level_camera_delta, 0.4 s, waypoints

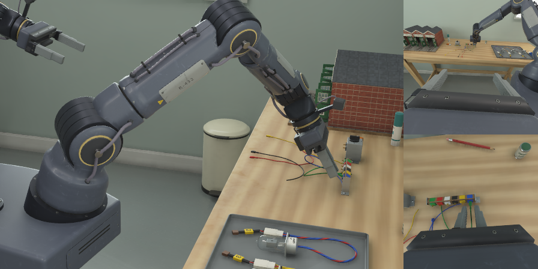R 330 596 1368, 50 85 -13, -24 0 -97, 17. L -325 382 1578, 91 34 -23, -26 3 -97, 110. Camera 1504, 1 35 94, 100 -3 0

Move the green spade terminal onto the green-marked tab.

R500500500501500499483 L500500500500500500500
